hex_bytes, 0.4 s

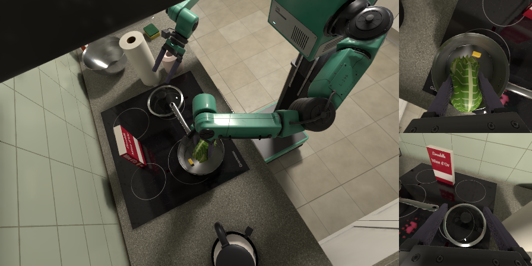R -252 626 562, -61 58 -54, -66 0 75, 80. L -84 695 242, -13 97 -20, -81 1 58, 49. Camera 1733, -13 90 41, 99 14 0

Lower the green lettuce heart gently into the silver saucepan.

80080080080080080000175A874AB68087FB819661
